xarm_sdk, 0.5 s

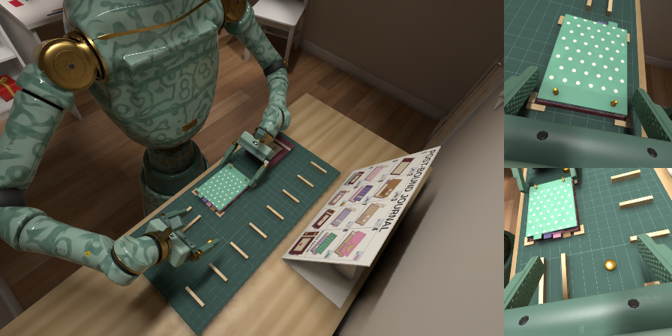R 434 -221 99, 0 81 -59, 100 1 1, 110. L 361 9 44, 2 -83 -55, -100 -2 0, 110. Base. Camera 693 -396 780, -34 49 -80, 74 66 9
right.set_servo_cartesian([433.9, -221.0, 99.0, 178.8, -54.0, 91.3])
right.set_gripper_position(850)
left.set_servo_cartesian([360.7, 9.0, 44.3, -179.8, -56.4, -89.1])
left.set_gripper_position(850)
base.move(0.0, 0.0, 0.0)

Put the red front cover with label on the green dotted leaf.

right.set_servo_cartesian([434.0, -221.1, 99.0, 178.8, -54.0, 91.3])
left.set_servo_cartesian([361.3, 23.2, 60.5, -180.5, -56.3, -88.5])
